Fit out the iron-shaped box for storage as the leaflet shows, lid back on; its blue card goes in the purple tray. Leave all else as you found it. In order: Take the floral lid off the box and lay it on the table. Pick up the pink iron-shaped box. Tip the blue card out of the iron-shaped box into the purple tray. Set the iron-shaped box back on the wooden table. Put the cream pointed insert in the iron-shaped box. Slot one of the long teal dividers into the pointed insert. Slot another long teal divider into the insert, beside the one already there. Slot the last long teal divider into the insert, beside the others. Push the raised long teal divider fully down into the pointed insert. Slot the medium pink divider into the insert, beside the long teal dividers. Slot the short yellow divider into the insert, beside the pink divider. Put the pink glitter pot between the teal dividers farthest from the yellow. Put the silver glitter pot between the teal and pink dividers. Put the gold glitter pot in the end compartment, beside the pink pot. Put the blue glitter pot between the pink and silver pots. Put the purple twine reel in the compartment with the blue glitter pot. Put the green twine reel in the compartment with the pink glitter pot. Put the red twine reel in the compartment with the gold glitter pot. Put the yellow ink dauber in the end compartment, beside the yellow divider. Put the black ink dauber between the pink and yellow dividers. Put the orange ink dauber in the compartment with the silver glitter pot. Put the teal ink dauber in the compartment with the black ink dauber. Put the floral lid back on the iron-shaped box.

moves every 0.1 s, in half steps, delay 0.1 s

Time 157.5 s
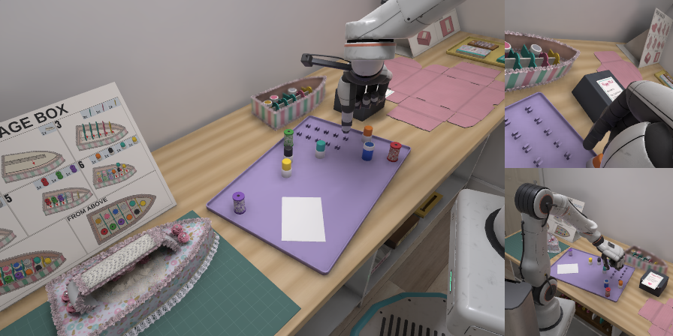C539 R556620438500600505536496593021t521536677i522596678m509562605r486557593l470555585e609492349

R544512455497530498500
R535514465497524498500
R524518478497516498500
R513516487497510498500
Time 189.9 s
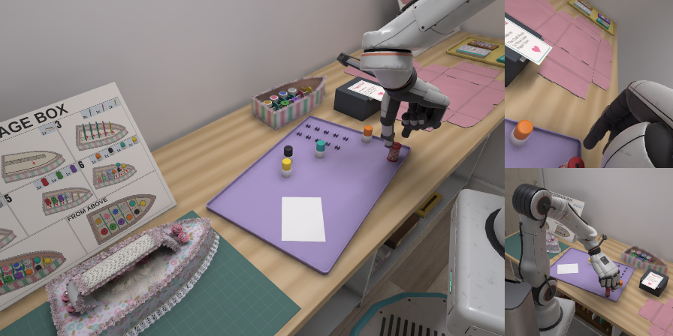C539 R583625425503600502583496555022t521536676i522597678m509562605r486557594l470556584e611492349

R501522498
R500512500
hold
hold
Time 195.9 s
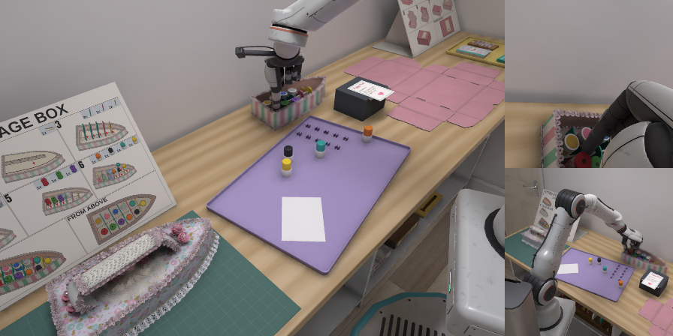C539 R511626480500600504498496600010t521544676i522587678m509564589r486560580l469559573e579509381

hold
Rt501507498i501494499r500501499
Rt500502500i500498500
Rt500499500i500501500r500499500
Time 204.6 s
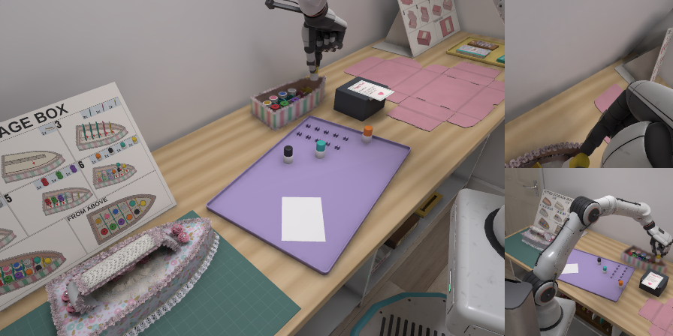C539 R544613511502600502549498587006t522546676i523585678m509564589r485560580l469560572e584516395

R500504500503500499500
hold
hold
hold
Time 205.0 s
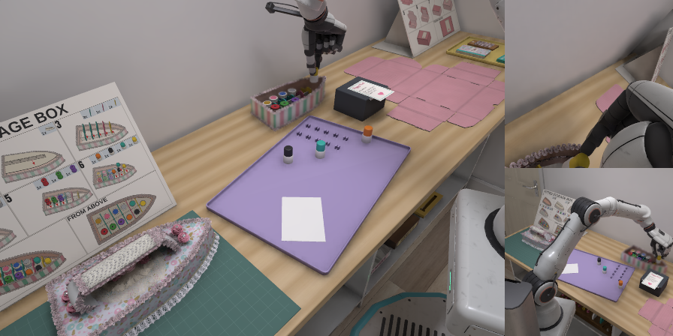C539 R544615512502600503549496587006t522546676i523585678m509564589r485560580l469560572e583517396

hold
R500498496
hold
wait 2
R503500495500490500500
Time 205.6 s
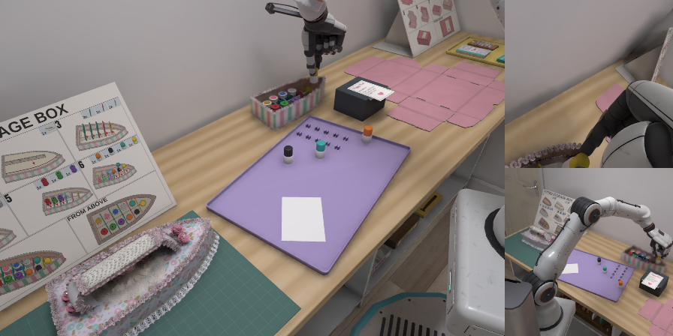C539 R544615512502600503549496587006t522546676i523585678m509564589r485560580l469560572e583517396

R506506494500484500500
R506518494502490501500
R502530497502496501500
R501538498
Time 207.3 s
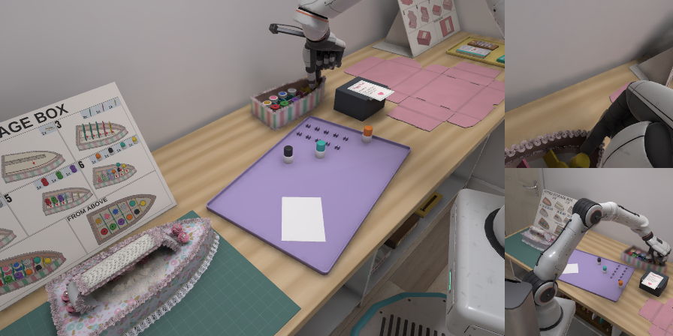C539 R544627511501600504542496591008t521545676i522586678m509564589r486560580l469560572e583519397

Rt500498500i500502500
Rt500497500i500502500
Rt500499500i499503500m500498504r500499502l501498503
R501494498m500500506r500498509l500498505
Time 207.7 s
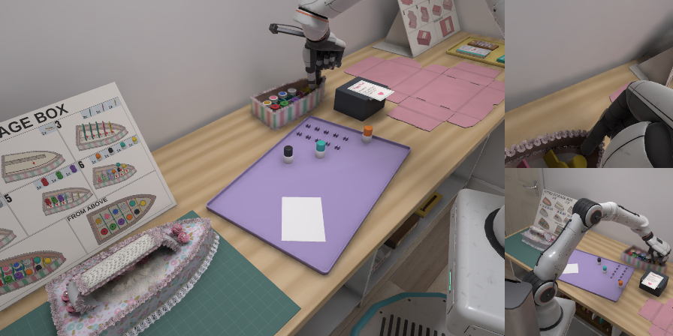C539 R544627511501600504542496591011t521543676i523588678m509564589r486559580l469560572e583519397

R501476498m500496508l501497508
R501460498m500500510r500499505l501498507
R502468497r500500503l500500504
R502490497r500500503l500500502
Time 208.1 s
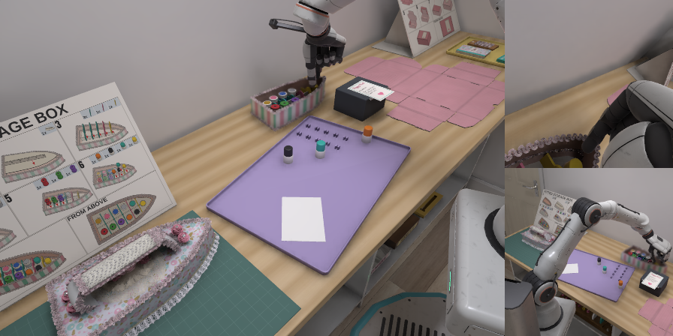C539 R544623511501600504542496591011t521543676i522591678m509560598r486557588l469556580e584517396

Rm499500503l500500503
Rm499500503r500500503l501500502
R500494496t500496500i499503500r500500503l501500502
R500480493t500494500i499506500l501499501
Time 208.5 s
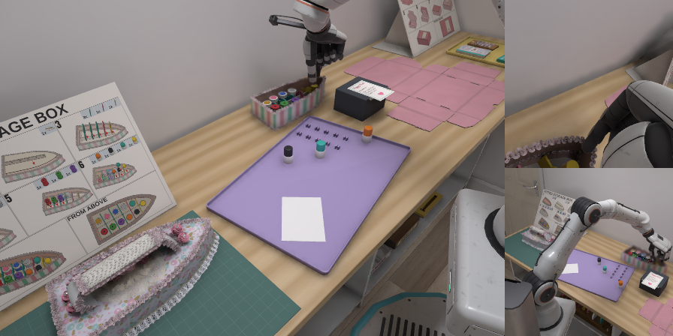C539 R544622511501600504542496591012t521543676i522591678m509561604r486557592l469556583e584517396

R497466486
R489464462
R479474434
R472484415i500501500
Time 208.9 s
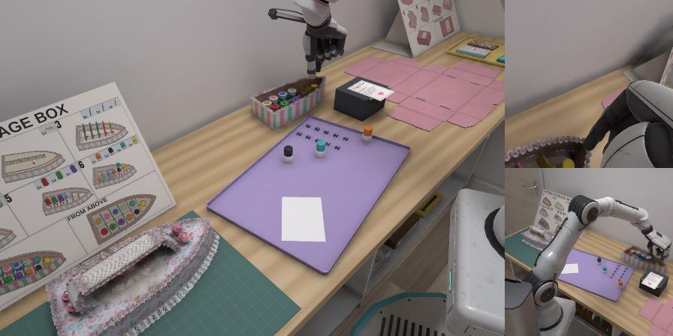C539 R543617507501600504542496591020t521537676i521596678m509562605r486557594l470555584e585514392

R468496406498502499500i501500500
R467506400
R469510401m499500500
R469510404
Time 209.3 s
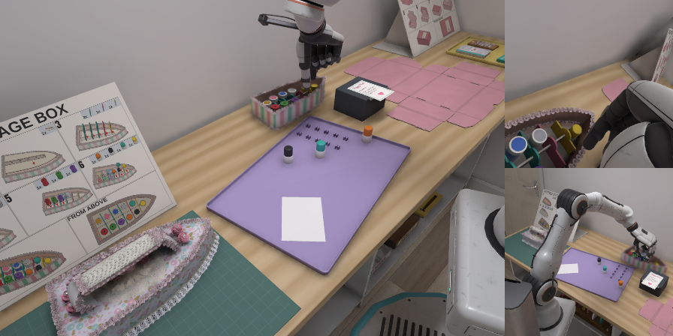C539 R536615488502600504543495590021t521537676i522596678m508562605r486557594l470555584e585507381

R469510404497502501500
R467510400
R468510403
R468510403
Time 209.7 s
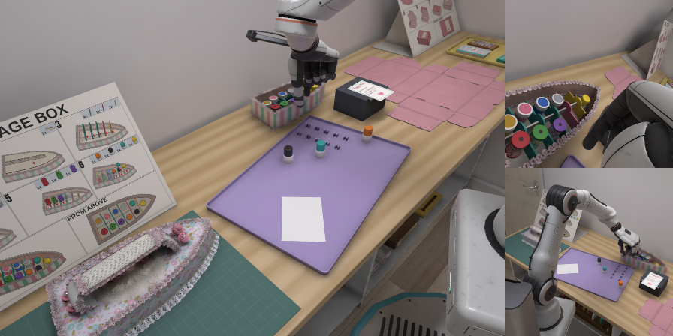C539 R529618467501600505544495590021t521537676i523596678m508562605r486557594l470555584e585503372

R468510403
R468510403
R468510406496502500500
R471510409i500501500m499500500
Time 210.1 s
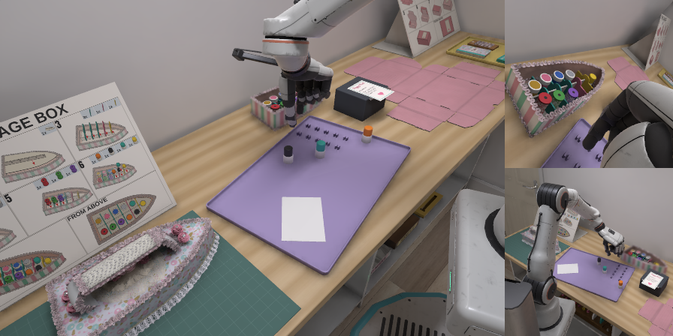C539 R522620446502600505544495590021t521537676i523596678m508562605r486557594l470555584e584500364

R476512423
R483516446
R488518466497500501500m499500500
R495514485i500501500
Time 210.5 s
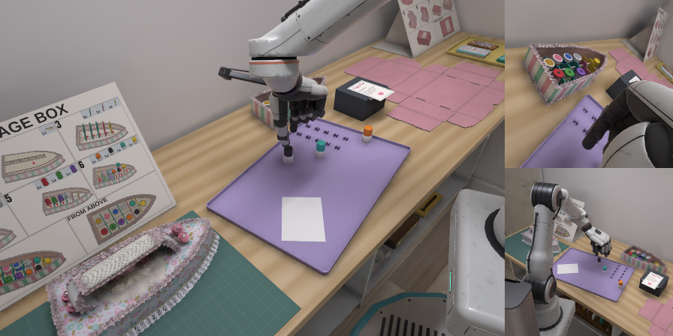C539 R517622430502600504545495589021t521537676i523596678m507562605r486557594l470555584e582500359

R500504496m499500500
Ri501500500m499500500
hold
Ri501500500m499500500
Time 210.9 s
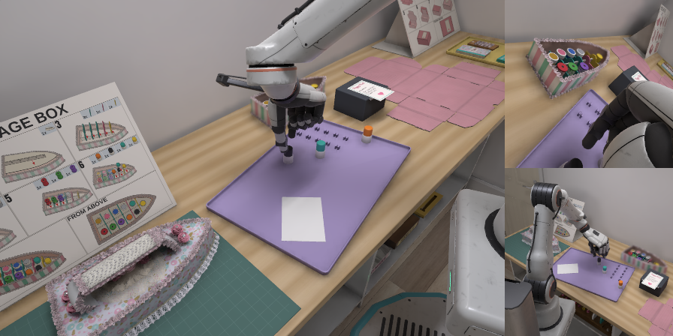C539 R516624427502600503545496589021t521537676i524597678m506562605r486557594l470555584e581501359

Ri501500500
R502498501m499500500
R503498502
hold
Rm499500500
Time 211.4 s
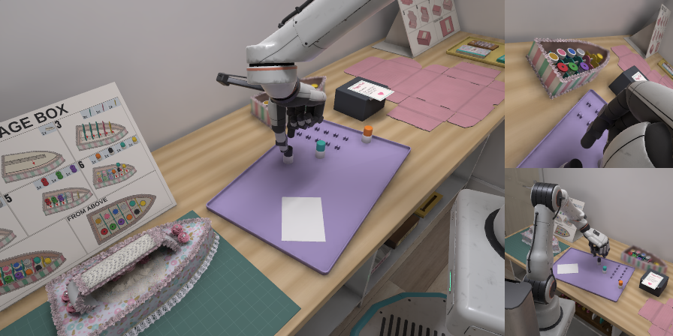C539 R516624428502600503545496589021t521537676i526596678m505562605r486557594l470555584e581501359

Ri500501500
hold
R503506499
R504516498i501500500m499500500
R504524498
R504524498
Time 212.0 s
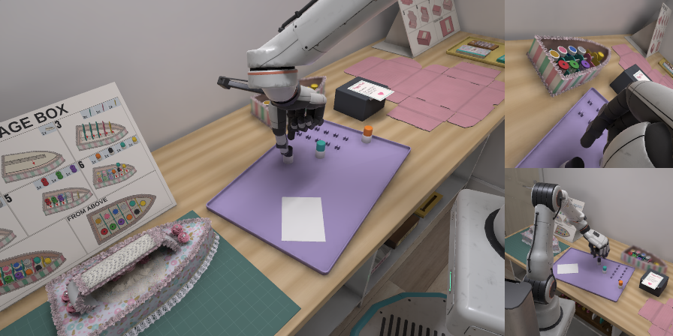C539 R516627428502600503545496589021t521537676i527597678m504562605r486557594l470555584e581501359

R504518498
R503506499502500501500m499500500
hold
hold
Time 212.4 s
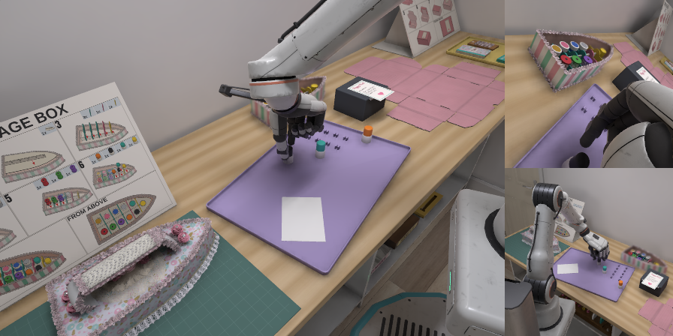C539 R517630427502600504545496589021t521537676i528597678m504562605r486557594l470555584e579502360

hold
Rt500505501i498498500
Rt500510501i499493500
Rt500511500i499492500
Rt500506499i500490499m499500501
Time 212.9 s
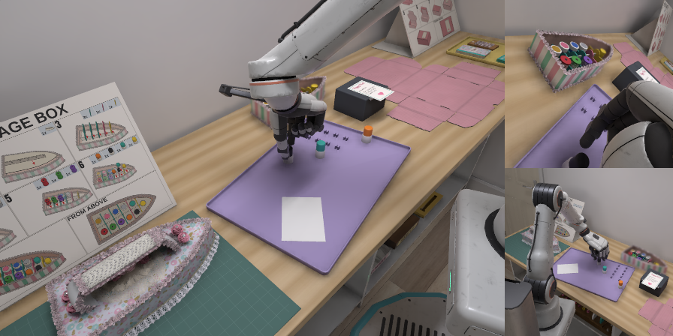C539 R517630427502600504545496589014t521543677i528595679m503561605r486557594l470555584e579502360

Rt500502499i500500499
Rt500505498i501498498m499501499r500500498l500501499
Rt500501500i499499500m500501501r500500501l501500500
Ri498495501m501500501r500500501
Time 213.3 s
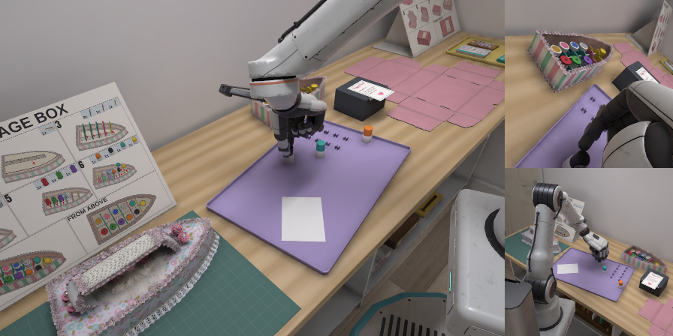C539 R517630427502600504545496589006t521549676i529590677m503562604r486557593l470556584e579502360

Rt500498500i496505500m502500501r500500501l500500501
Rt501506499i497498498m503500498r500500498l500500498
Rt501510498i498494497m503499495r500500496l501500496
Rt501510498i499492498m502500495r500500496l501501496
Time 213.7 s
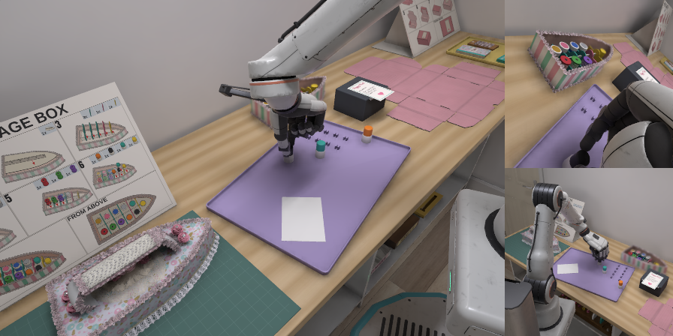C539 R517630427502600504545496589005t522550676i526591677m506562604r486557593l470555584e579502360

Rt501509498i499492498m501500495r500500496l501501496
Rm501500496r500500496l501501496
R502488501i499492498m501500496r500500496
R504472505t501508498m501500496r500501496l500501497
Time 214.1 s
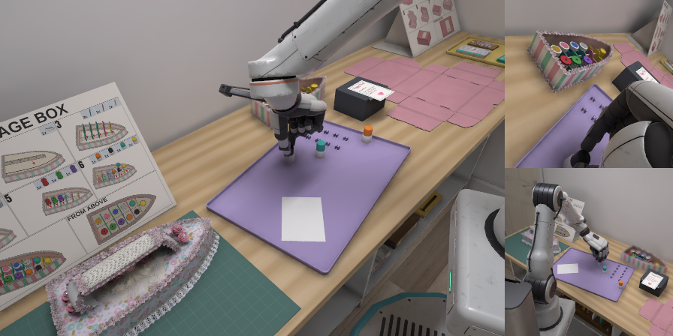C539 R517630427502600504545496589003t521552676i524590677m508561598r486557587l471557578e579502360

R509458523500502500500m501500496r500501496l500500497
R518454550500506500500t500508498i500492498m501500496r499501496l500501497
R523458575500510500500m501500496r499501496l500501497
R529466591500512500500
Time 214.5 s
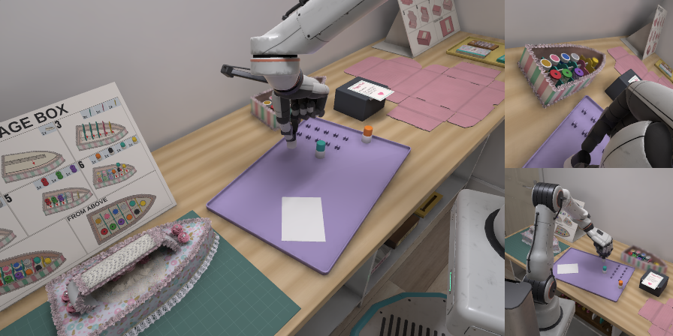C539 R519621435502600504547496588003t521551676i523590677m509561593r486558583l470558575e582500360

R532474597500512500500m500502498r500502498l500501498
R531478599501512498500
R532480602501512498500
R531482599503512499500m500501499r499502499l500501500
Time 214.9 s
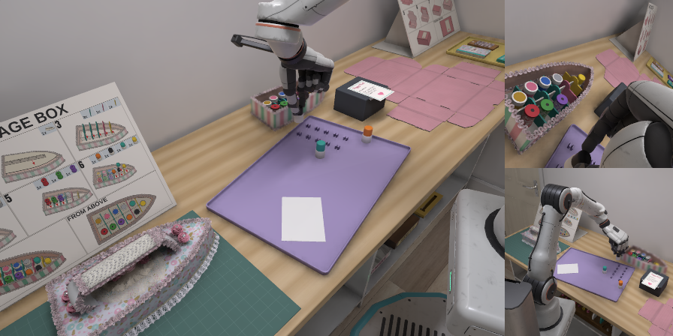C539 R525616456502600502555497583004t520552676i522590677m509563590r486559580l469559572e582502368

R531480599504512501500
R530480598503512499500
R531480599503512499500t500508497
R533482600502512501500
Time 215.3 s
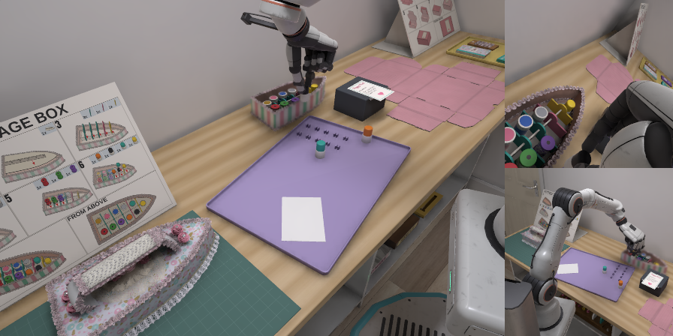C539 R532612479503600502563497578004t520552676i522590677m509564589r485561580l469560572e581508379

R530490593502510501500
R527502587503510499500
R521514566504508500500
R512526536504504500500
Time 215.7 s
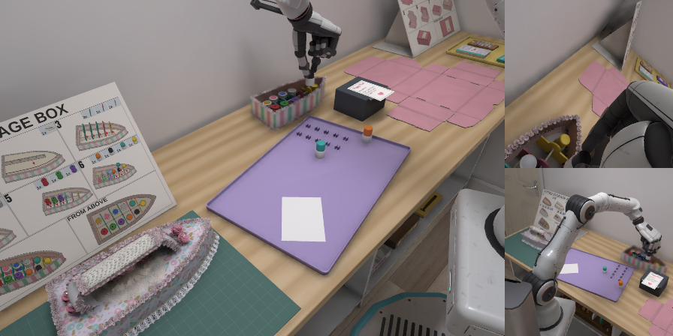C539 R538611499503600501569497573004t520552676i522590677m509564589r485561580l469560572e578516391

R505522515
hold
R499500497t500508498
R500498496
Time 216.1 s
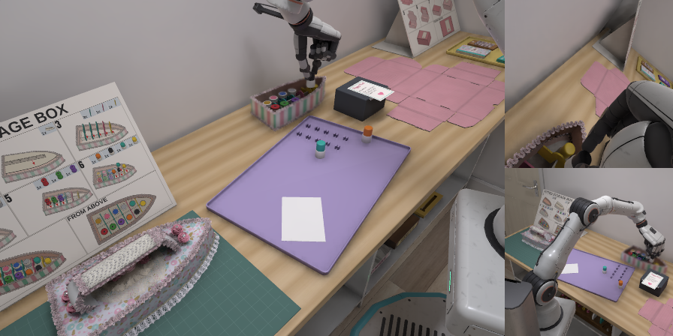C539 R539615503503600502570496572004t519552676i522590677m509564589r485561580l469560572e577520395

hold
hold
hold
R500498496
hold
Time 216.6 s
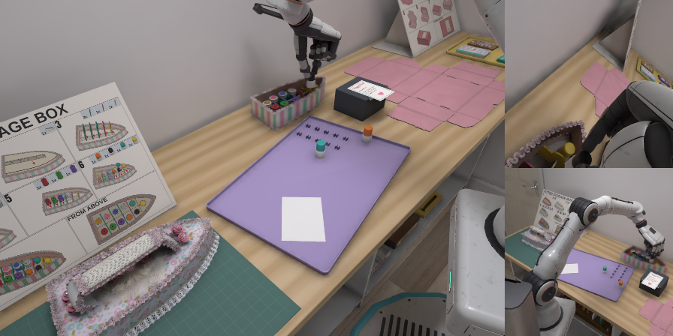C539 R539615502503600503570496572004t519552676i522590677m509564589r485561580l469560572e577520395

hold
hold
R499500494
R497508491
R497520493500502500500
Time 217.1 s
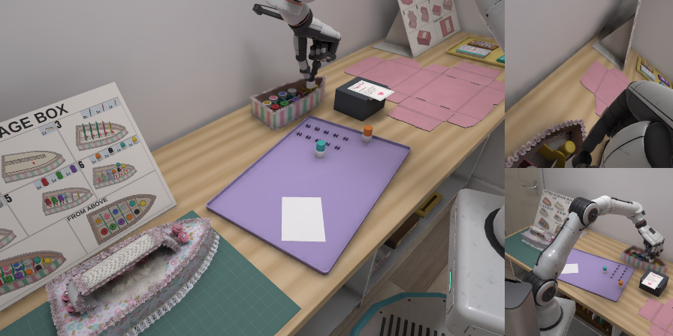C539 R538616501503600503570496572004t519552676i522590677m509564589r485561580l469560572e577520394

R499532497
R501540498
R502540497
R502536497
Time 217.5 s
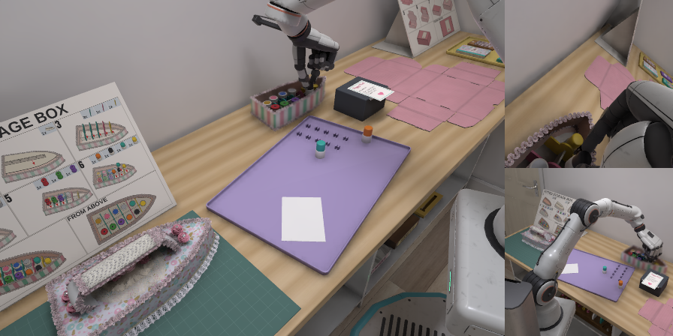C539 R538623501503600503570496571004t519552676i522590677m509564589r485561580l469560572e576522396

R501524498
R501510498
hold
R501498498
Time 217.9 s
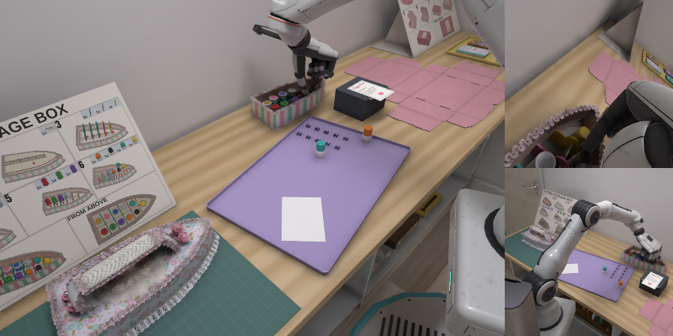C539 R538628501503600503570496571004t519552676i522590677m509564589r485561580l469560572e575524397

hold
Rt500506499i501494499
Rt500502500i500498500
Rt500499500i500501500
Ri500501500
Rt500498500i500502500
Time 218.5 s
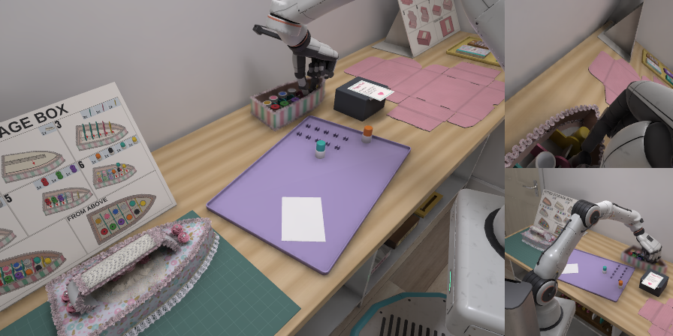C539 R538628501503600503570496571005t518551676i522591678m509564589r485561580l469560572e575524397

Rt500498500i500502500
hold
Rt502494500m500499505r500499502l500499502
Rt502493500m500498510r500499505l501497507
